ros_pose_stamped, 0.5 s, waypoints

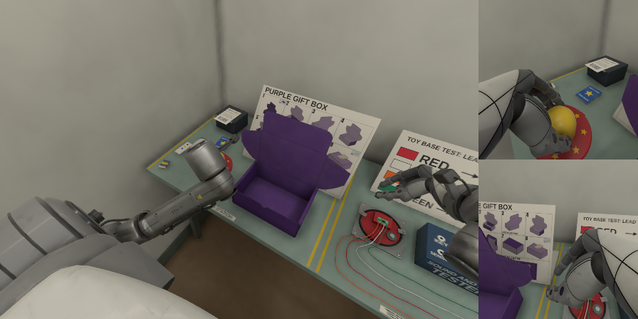R 572 -80 238, 6 57 -82, 99 -11 0, 10, tips 15 32 135, 16 69 135, 7 47 80, -10 44 71. L 511 390 140, 49 -6 -87, -24 -97 -7, 47, tips 13 -19 134, 25 -81 136, 6 -84 136, -11 -77 131. Base. Head 33 46. Camera 122 44 659, 58 38 -72, 54 -84 0
right_pose: {position: {x: 0.5724, y: -0.0800, z: 0.2380}, orientation: {x: -0.710, y: -0.637, z: -0.223, w: 0.201}}
right_gripper: {position: 0.0104}
right_thumb: {thumb_x: 0.0154, thumb_y: 0.0316, thumb_z: 0.1346}
right_index: {index_x: 0.0165, index_y: 0.0694, index_z: 0.1355}
right_middle: {middle_x: 0.0067, middle_y: 0.0470, middle_z: 0.0803}
right_ring: {ring_x: -0.0104, ring_y: 0.0435, ring_z: 0.0712}
left_pose: {position: {x: 0.5112, y: 0.3899, z: 0.1402}, orientation: {x: -0.958, y: 0.129, z: -0.256, w: 0.004}}
left_gripper: {position: 0.0473}
left_thumb: {thumb_x: 0.0134, thumb_y: -0.0190, thumb_z: 0.1338}
left_index: {index_x: 0.0254, index_y: -0.0812, index_z: 0.1357}
left_middle: {middle_x: 0.0064, middle_y: -0.0839, middle_z: 0.1355}
left_ring: {ring_x: -0.0112, ring_y: -0.0774, ring_z: 0.1314}
base: {forward: 0.0000, left: 0.0000, turn_left: 0.000}
head: {pan: 0.575, tilt: 0.796}

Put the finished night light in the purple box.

right_pose: {position: {x: 0.5724, y: -0.0799, z: 0.2383}, orientation: {x: -0.710, y: -0.637, z: -0.223, w: 0.201}}
right_gripper: {position: 0.0105}
right_thumb: {thumb_x: 0.0155, thumb_y: 0.0314, thumb_z: 0.1346}
right_index: {index_x: 0.0162, index_y: 0.0700, index_z: 0.1355}
right_middle: {middle_x: 0.0065, middle_y: 0.0470, middle_z: 0.0794}
right_ring: {ring_x: -0.0104, ring_y: 0.0429, ring_z: 0.0710}
left_pose: {position: {x: 0.5294, y: 0.2586, z: 0.1680}, orientation: {x: -0.890, y: 0.409, z: -0.197, w: -0.039}}
left_gripper: {position: 0.0324}
left_thumb: {thumb_x: 0.0144, thumb_y: -0.0410, thumb_z: 0.1290}
left_index: {index_x: 0.0239, index_y: -0.0688, index_z: 0.1335}
left_middle: {middle_x: 0.0064, middle_y: -0.0756, middle_z: 0.1339}
left_ring: {ring_x: -0.0111, ring_y: -0.0769, ring_z: 0.1313}
